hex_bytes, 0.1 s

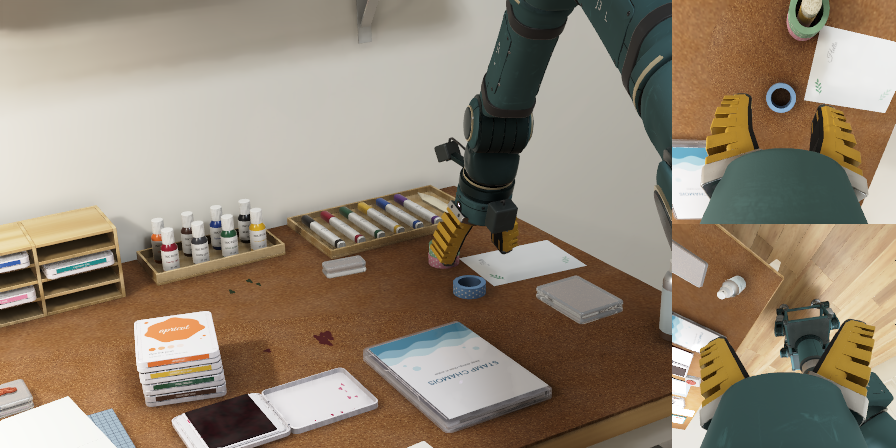R 485 363 1043, 0 100 0, 95 0 -31, 87. L 154 546 1252, -12 95 29, 93 0 37, 62. Camera 613, -2 37 93, 100 5 0

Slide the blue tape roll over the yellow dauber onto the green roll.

80080080080080080000A7E97FA8788008008004F3
